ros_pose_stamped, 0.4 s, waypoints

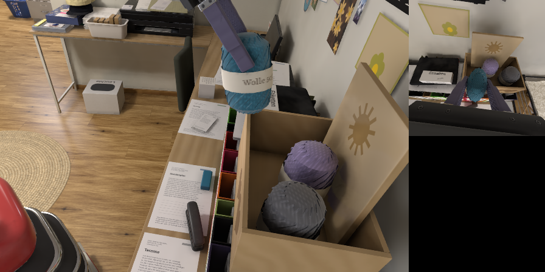R 571 -424 589, 33 -54 -77, -85 -53 1, 52. Camera 184 -693 781, 57 52 -64, 71 -70 7
pose: {position: {x: 0.5714, y: -0.4243, z: 0.5893}, orientation: {x: 0.824, y: -0.454, z: 0.294, w: 0.167}}
gripper: {position: 0.0522}

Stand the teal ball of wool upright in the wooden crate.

pose: {position: {x: 0.5950, y: -0.4779, z: 0.5849}, orientation: {x: 0.808, y: -0.463, z: 0.313, w: 0.188}}
gripper: {position: 0.0481}
